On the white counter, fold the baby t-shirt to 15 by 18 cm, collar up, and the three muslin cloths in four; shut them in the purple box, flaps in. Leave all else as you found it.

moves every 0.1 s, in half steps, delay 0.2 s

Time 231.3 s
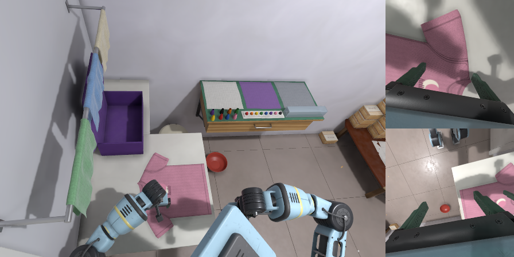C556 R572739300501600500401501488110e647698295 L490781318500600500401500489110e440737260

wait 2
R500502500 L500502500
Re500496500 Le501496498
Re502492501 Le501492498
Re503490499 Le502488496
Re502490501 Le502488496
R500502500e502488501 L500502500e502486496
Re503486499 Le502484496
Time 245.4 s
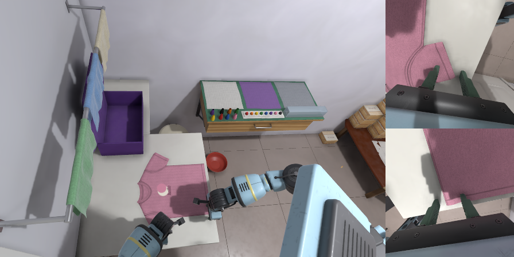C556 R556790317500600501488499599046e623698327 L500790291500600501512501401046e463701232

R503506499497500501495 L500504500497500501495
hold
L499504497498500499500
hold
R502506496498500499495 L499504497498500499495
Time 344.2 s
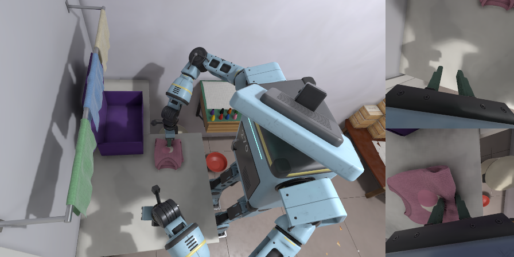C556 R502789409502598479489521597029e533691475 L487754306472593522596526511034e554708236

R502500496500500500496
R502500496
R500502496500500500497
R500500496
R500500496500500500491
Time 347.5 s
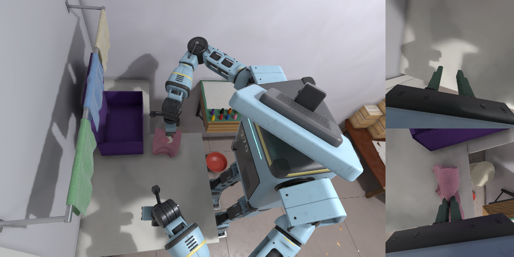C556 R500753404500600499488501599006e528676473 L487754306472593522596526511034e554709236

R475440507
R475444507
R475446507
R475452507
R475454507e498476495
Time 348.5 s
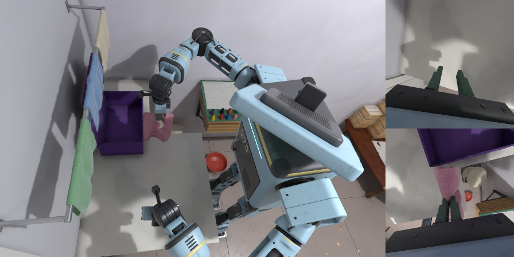C556 R487726408500600499488501599006e529665473 L487754306472593522596526511034e554708236

R472470510
R482482505
hold
R500500500
hold
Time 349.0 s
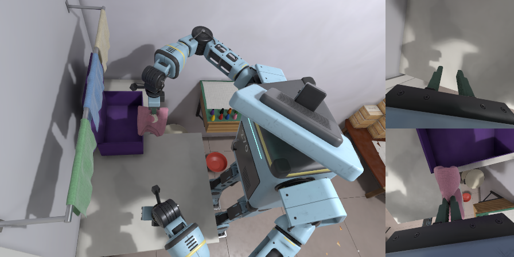C556 R482720410500600500488500599006e528663472 L487754306472593522596526511034e554708236

hold
hold
hold
hold
hold
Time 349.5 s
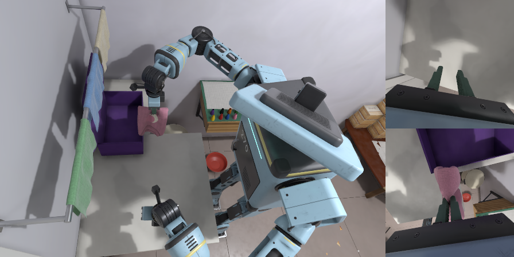C556 R482720410500600500488500599006e528663472 L487754306472593522596526511034e554708236

hold
hold
hold
hold
hold
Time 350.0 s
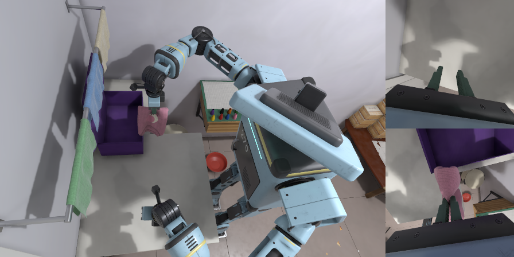C556 R482720410500600500488500599006e528663472 L487754306472593522596526511034e554708236

R501500498 L502500496
R503500493 L504500491 B501497500
R506500485 L506500485 B502493499
R506500485 L506500485 B503491499
R505502489 L507500490 B503492499
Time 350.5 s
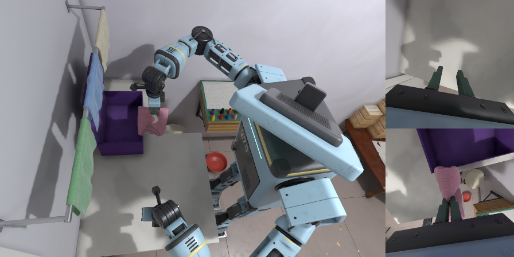C556 R482720409500600500488500599006e527663472 L488754305472593523596526511034e555708236

R503500493 L503500493 B502495500
R503498493 L503500493
B500499500
R502500494 L502500494
R502500496 L502500496 B501498500
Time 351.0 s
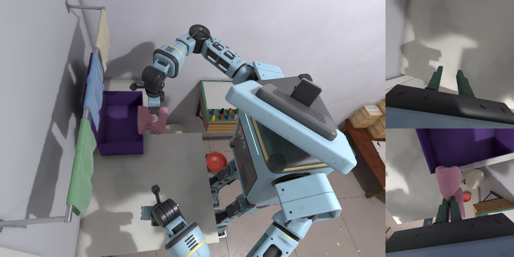C556 R482720410500600500488500599006e525663474 L487753306472593523596526511034e555708237

R502500494 L502500494 B501496500
R502500490 L504500491 B502495500
R504500491 L506500492 B502495500
R505500489 L507500490 B502494499
R506500485 L506502485 B502493499
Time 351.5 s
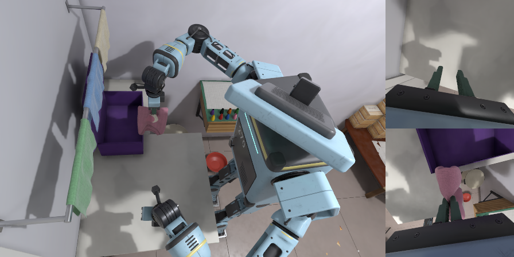C556 R482720410500600500488500599006e523662475 L487753306472593523596526511034e556707237

R508500486 L506500485 B502493500
R508500486 L508500486 B503492500
R507500483 L509500484 B503492499
R506500481 L508500482 B503491499
R508500482 L508500482 B503491500
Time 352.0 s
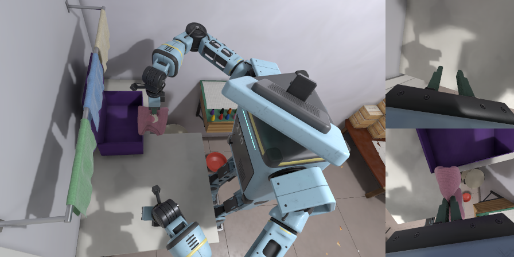C556 R482720410500600500488500599006e520662477 L488754306472593523596526511034e557706238

R510500482e494492489 L509500480 B503490500
R509500480e494490489 L509500480 B503490499
R509500480 L511500481 B504490499
R509502480 L511502479501498498500 B504490499
R509500480 L509500480 B504489499
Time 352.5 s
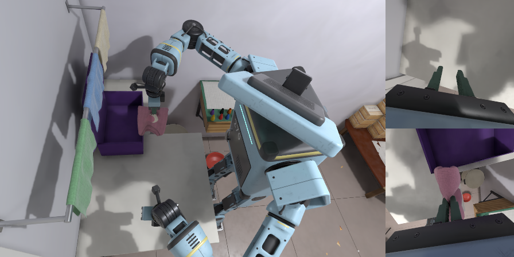C556 R482720410500600500489500599006e516661479 L488754306472593523596526510034e558705240

R509498480 L509500480 B503489499
R511498481 L511500481 B503490500
R509500480 L511500481 B503490500
R509500480 L511500481 B503491500
R508500482500498500500 L508500482 B503491499
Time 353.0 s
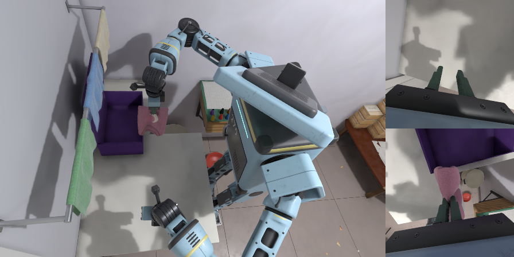C556 R482720410500600500489500599006e511661481 L487754306472593523596526511034e560703242

R507500483 L508498482 B503491499
R507500483 L509498484 B503491499
R506500485 L508500486 B503492500
R506500485 L506502485 B503493500
R506500485 L506502487 B502494500
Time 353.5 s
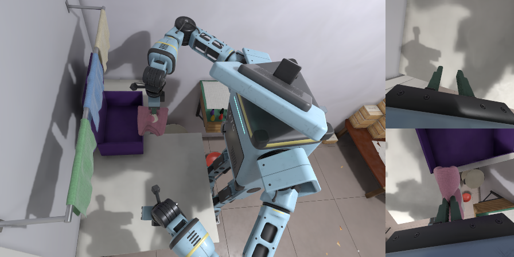C556 R482720410500600500488500599006e508660483 L487753306472593523596526511034e562701244

R506500487 L506500487 B502494499
R506498492 L507500490 B502495499
R503500493 L505500493 B501496500
R501500494 L502500494 B501497500
R502500494 L502500494 B501498500
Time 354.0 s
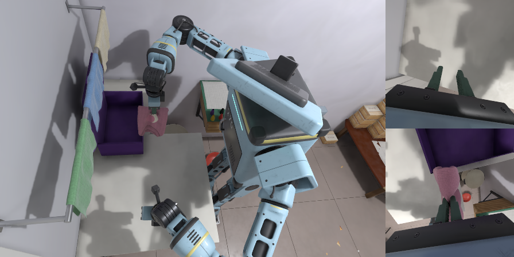C556 R482720410500600500488500599006e505660484 L487754306473593523596525511034e563700245

L502500496 B501498500
R501500498
hold
hold
hold
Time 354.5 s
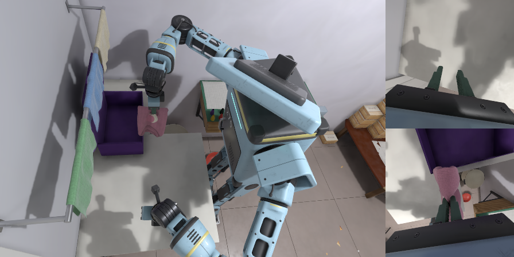C556 R481720410500600500488500599006e504660484 L487754306473593523596526511034e563700246

hold
hold
hold
hold
hold
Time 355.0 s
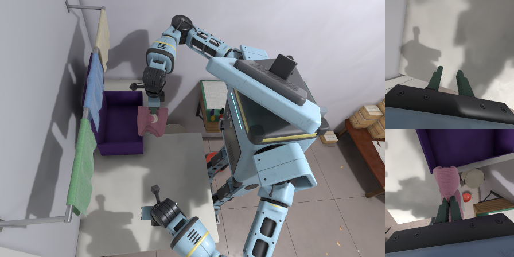C556 R482720410500600500488500599006e504660484 L487754306473593523596526511034e563700246

hold
hold
hold
hold
hold
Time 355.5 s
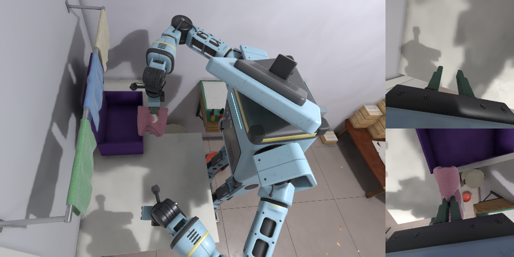C556 R482720410500600500488500599006e504660484 L487754306473593523596526511034e563700246

hold
hold
hold
hold
hold
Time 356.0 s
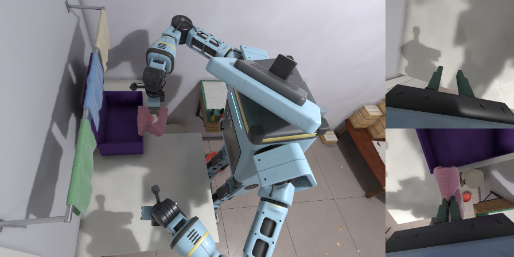C556 R482720410500600500488500599006e504660484 L487754306473593523596526511034e563700246

hold
hold
hold
hold
hold
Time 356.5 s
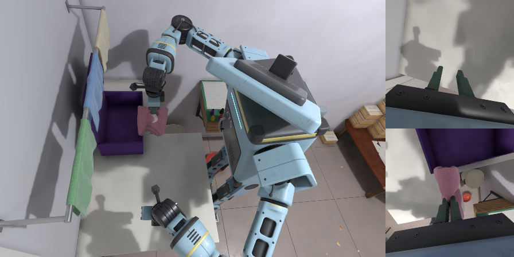C556 R482720410500600500488500599006e504660484 L487754306473593523596526511034e563700246

hold
hold
hold
hold
R489492500499500508500
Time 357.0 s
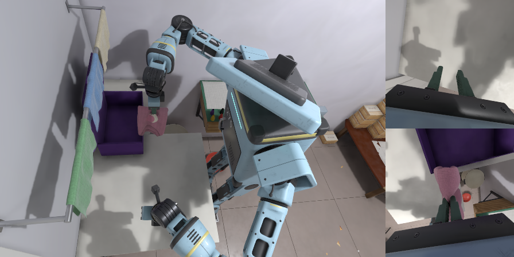C556 R482720410500600500488500599006e504660484 L487754306473593523596526511034e563700246

R479482498498500514500
R473480497499500517500
R471484496499500517500
R467488496499500517500
R465490496497500516500
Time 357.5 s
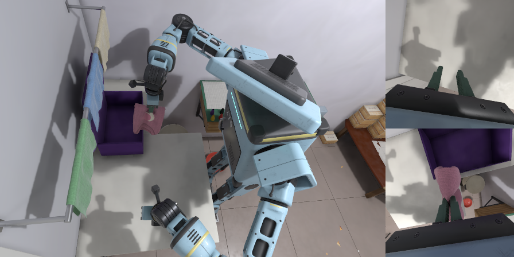C556 R476716410488599499489500599006e505658484 L487754306473593523596526511034e563700246

R463494495497500516500
R460496496498500519500
R457498494498500519500
R455498494497500516500
R457500494499500513500
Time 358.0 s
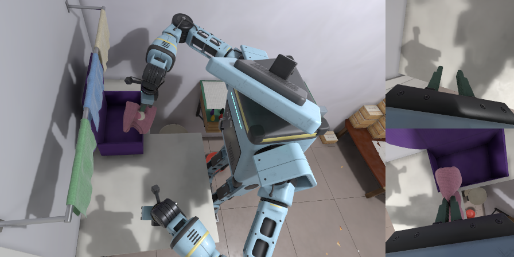C556 R466715408473596497489500599006e505658483 L487754306473593523596526511034e563700246

R459502495501500509500
R466506494498498504500
R469514495498498499500
R473524497495498496500e493510491
R476534496494498493500
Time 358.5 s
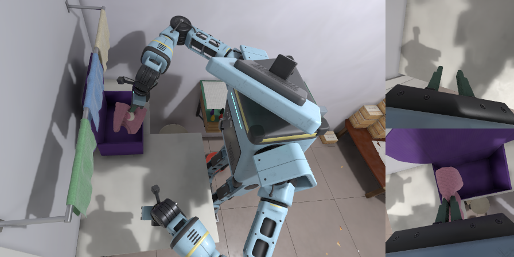C556 R455716407467594495488501599006e503660481 L487754306473593523596526511034e563700246

R478538495494498493500
R481538494492498492500
R483538495493498491500
R484538497494498489500
R485538495495500487500
